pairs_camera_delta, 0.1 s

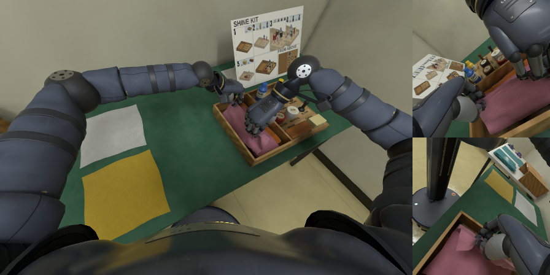R 185 -20 527, 9 50 86, -89 43 -16, 0, tips 18 48 121, 23 59 126, 5 53 124, -13 50 122, -28 52 109. L 116 -134 604, 17 46 87, -88 47 -8, 0, tips 16 -49 121, 23 -58 126, 4 -54 125, -13 -49 122, -27 -51 110. Base. Head -3 57. Camera 525, 0 -54 -84

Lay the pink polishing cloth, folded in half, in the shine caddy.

R: position x=+10 y=+1 z=+10 rotation rx=+1.5 ry=+2.6 rz=-1.7 thumb thumb_x=+3 thumb_y=+31 thumb_z=-20 index index_x=-3 index_y=-27 index_z=-13 middle middle_x=+0 middle_y=-10 middle_z=-5 ring ring_x=+0 ring_y=+0 ring_z=+0 little little_x=+0 little_y=+0 little_z=+0 | L: position x=+10 y=+0 z=+11 rotation rx=+2.0 ry=+2.9 rz=-1.9 thumb thumb_x=+5 thumb_y=-30 thumb_z=-21 index index_x=-4 index_y=+27 index_z=-13 middle middle_x=+1 middle_y=+12 middle_z=-6 ring ring_x=+0 ring_y=+0 ring_z=+0 little little_x=+0 little_y=-1 little_z=+0 | base forward=+0 left=+0 turn_left=+0.0 | head pan=-0.1 tilt=-0.1
